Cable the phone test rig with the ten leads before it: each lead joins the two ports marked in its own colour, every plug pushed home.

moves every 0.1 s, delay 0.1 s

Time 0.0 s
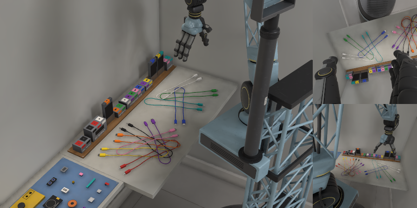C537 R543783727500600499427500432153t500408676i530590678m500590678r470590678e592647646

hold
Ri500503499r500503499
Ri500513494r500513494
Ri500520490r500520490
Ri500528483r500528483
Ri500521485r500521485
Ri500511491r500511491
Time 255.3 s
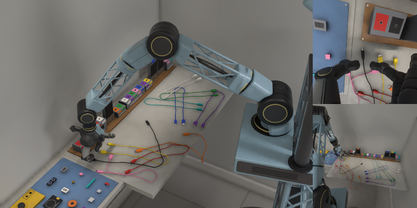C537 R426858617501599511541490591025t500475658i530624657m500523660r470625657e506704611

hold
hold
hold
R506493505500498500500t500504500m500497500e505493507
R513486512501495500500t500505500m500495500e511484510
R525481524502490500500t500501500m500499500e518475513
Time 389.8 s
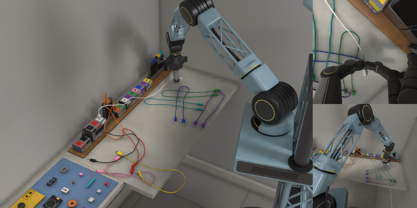C537 R523852761503599510493491599000t500487658i530618662m500508660r470617662e541702673

hold
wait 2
R496490497501501501500
R490479492504503503500
R479471482511510508500
R470470473517516513500
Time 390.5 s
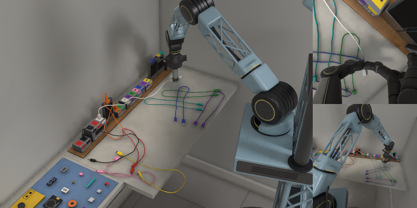C537 R520847759500599514497486599000t500487658i530618662m500508660r470617662e541694667

R468474471518518517500e501461459
R471480474517517517500
R476487478516516517500
R476490479514514517500e532480508
R478490481513512517500e530487514
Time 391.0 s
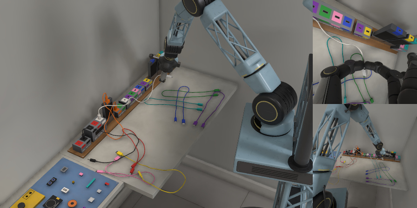C537 R505836746482587546535462586000t500487658i530618662m500508660r470617662e548679655

R475491481513512519500e519495513
R471493479513512522500e504503508
R470494477514512524500e487510501
R468496476514511527500e470519493
R466498475514510529500e456527486
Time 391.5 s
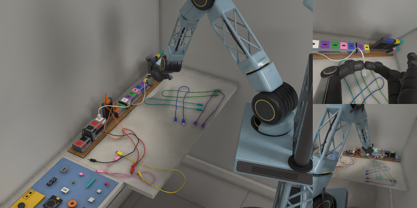C537 R491831736467563570567463565000t500487658i530618662m500508660r470617662e546681656

R465500476514509530500e446536481
R465502477513507530500e446543482
R464505478513505530500e452551492
R463507479513504530500e458558501
R461512482512502529500e461563504
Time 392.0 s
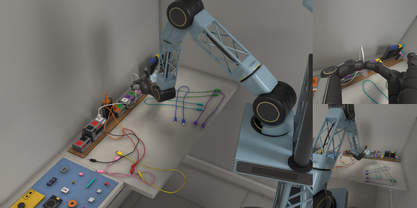C537 R472830724453524585587493549000t500487658i530618662m500508660r470617662e522702651

R459518485510501526500
R464520490508500519500
R475518497505500510500
R487513501
R495506501
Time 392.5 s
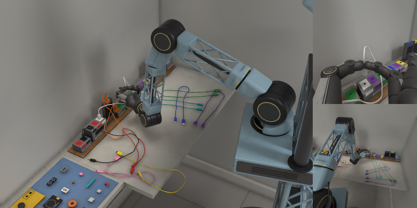C537 R456836718452497587586515548000t500487658i530618662m500508660r470617662e511724651

R499502501500499500500
hold
hold
hold
hold
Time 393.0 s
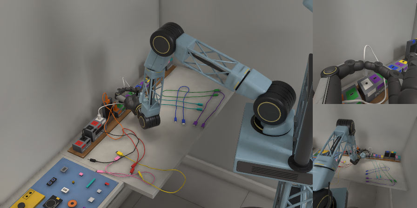C537 R455838719451497587586516549000t500487658i530618662m500508660r470617662e511726652

hold
R498505500502500497500
R497510500503500494500
R497513499504499493500
R498511500504499494500
R499509502502500496500
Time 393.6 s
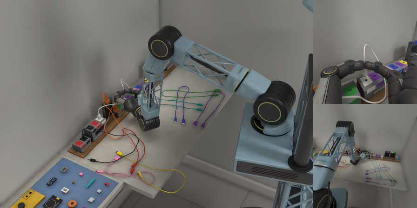C537 R454842719450496586586506550000t500487658i530618662m500508660r470617662e508730650

R499507502
R499505502
R499504502
R499505502
R499505502
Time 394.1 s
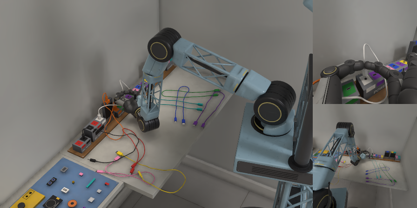C537 R453844719450497586586505550000t500486658i530618662m500508660r470617662e508732650

R500505502
R500504500t500504498i500499501r500500501
R500505499m500493496
R500505499t500505498i500498502m500492496r500498502
hold
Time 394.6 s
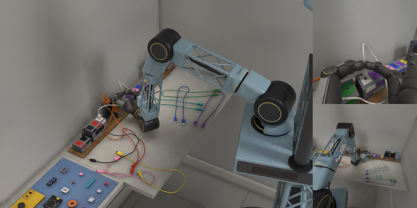C537 R453845720450497586586505550000t500487658i530617663m500508661r470617663e508733651

Rt500506497i500498502m500491494r500497502
Ri500499500m500490494
Rt500507496i500501499m500489493r500498501
hold
Rt500508496m500487492r500498501
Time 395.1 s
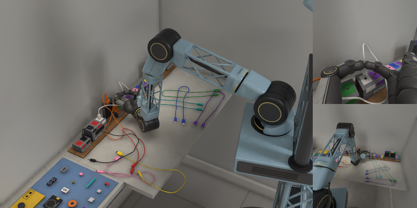C537 R453845720450497586586505550000t500487658i530613667m500508661r470613666e508733651

hold
Rt500509495m500486491r500498501
hold
R502505498t500510494i500503497m500484490r500499501
R503505497
R504506496t500511494m500483489r500498502
R504506495t500511493i500504497m500482488
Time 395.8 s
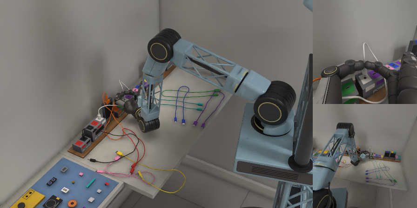C537 R454845719450496586586505550000t500487658i530611668m500508661r470611667e508733651

R505506495t500512493m500481487r500498502
R505506495
R503508496t500513492i500503498m500479486r500498501
R502510498
R501511499t500514491m500478484r500498501
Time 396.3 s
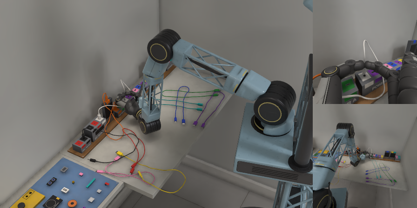C537 R455845718450495586586505550000t500487659i530614666m500508662r470608670e507733650

R502513499
Rt500515490i500499500m500476483r500498501
hold
Rt500516490i500499500m500475482r500498501
Rt500517489i500495503m500474481r500498501
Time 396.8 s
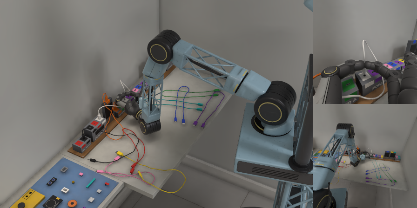C537 R455845718450495586586505550000t500487659i530613666m500508662r470605671e507734650

Ri500492505m500474480r500498501
hold
Rt500518488i500494504m500472479r500498501
hold
Rt500519487i500496502m500471477r500498502
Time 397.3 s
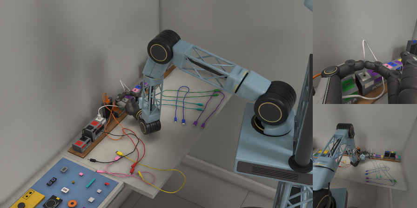C537 R455845718450495586586505550000t500487659i530604672m500508662r470603672e507734650

hold
R501512500t500520486m500470476r500497501
R501505500i500498501m500469475r500498501
R502498499
R502494499t500521485i500498501m500468474r500498501
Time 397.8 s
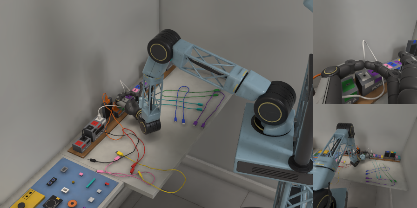C537 R455845718450496587586504550000t500487659i530600674m500507662r470601674e508732650

R501491499
R500490500t500519487i500496502m500471477r500496502
R500491500t500516490i500493503m500476482r500494503
R500492500t500513492m500481486r500493503
R500492500t500512492m500481487r500496501
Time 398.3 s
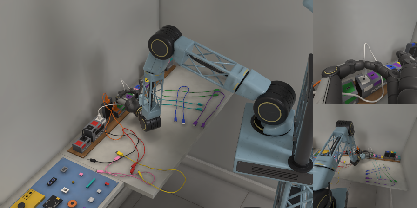C537 R456840718450497587586504550000t500488659i530594677m500507662r470594677e509728650

R500492500i500499500r500499500
R500492500
R500495500
Ri500502499r500502499
hold
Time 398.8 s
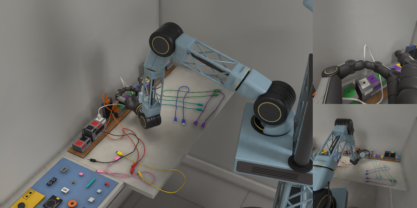C537 R455838718450497587586504550000t500488659i530593676m500507662r470594676e510725649

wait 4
R500504499499500499500
R500509499498500499500
R500512498498500498500
R500512499498500498500
R500509500498500499500
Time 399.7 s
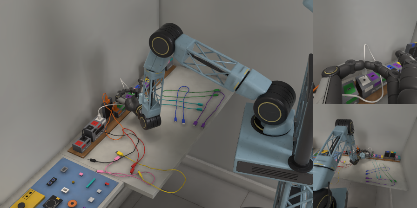C537 R455841717450499587587504550000t500488659i530594676m500507662r470594676e509726650

R500506502
R499504502
R499503502
R499502502
R499502502
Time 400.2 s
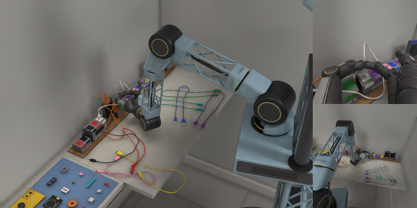C537 R455844718450501587587504550000t500488659i530594676m500507662r470594676e509728651

R499502501
R500502500
R501502500
R501502500
hold
